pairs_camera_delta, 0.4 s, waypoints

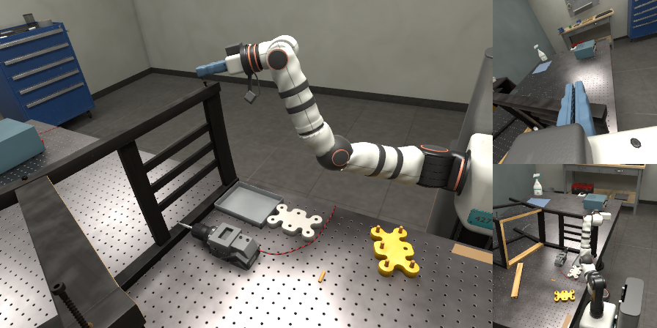R -110 -233 817, -94 12 32, 22 -51 83, 3. Camera 627, -10 -82 -56

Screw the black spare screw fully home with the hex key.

position x=+2 y=+1 z=+0 rotation rx=-3.9 ry=-14.4 rz=-7.6 grip=-3
